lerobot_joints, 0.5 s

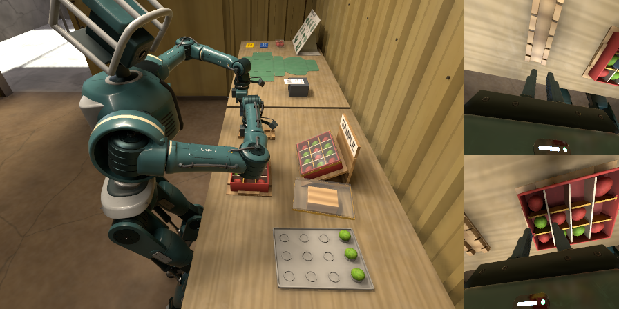R joints 73 0 -84 83 72 -95 96, 413 78 84, 0 -2 -100, -25 -97 2, 41. L joints 96 65 -101 111 -89 84 -148, 419 297 140, -1 -1 -100, -24 -97 1, 20. Torso joints 412. Base. Camera 224 -758 746, 10 78 -62, 99 -16 -4
{"right_j1.pos": 73.1, "right_j2.pos": 0.5, "right_j3.pos": -83.9, "right_j4.pos": 83.0, "right_j5.pos": 72.3, "right_j6.pos": -94.6, "right_j7.pos": 95.5, "right_grip.pos": 37, "left_j1.pos": 96.5, "left_j2.pos": 64.6, "left_j3.pos": -101.4, "left_j4.pos": 111.3, "left_j5.pos": -88.9, "left_j6.pos": 83.9, "left_j7.pos": -147.8, "left_grip.pos": 18, "t1.pos": 411.8, "forward.pos": 0.0, "left.pos": 0.0, "turn_left.pos": 0.0}

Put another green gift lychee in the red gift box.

{"right_j1.pos": 76.4, "right_j2.pos": 15.2, "right_j3.pos": -81.5, "right_j4.pos": 89.5, "right_j5.pos": 74.5, "right_j6.pos": -95.3, "right_j7.pos": 87.1, "right_grip.pos": 40, "left_j1.pos": 96.5, "left_j2.pos": 64.6, "left_j3.pos": -101.4, "left_j4.pos": 111.3, "left_j5.pos": -88.9, "left_j6.pos": 83.8, "left_j7.pos": -147.8, "left_grip.pos": 18, "t1.pos": 412.1, "forward.pos": -0.1, "left.pos": 0.2, "turn_left.pos": 0.0}
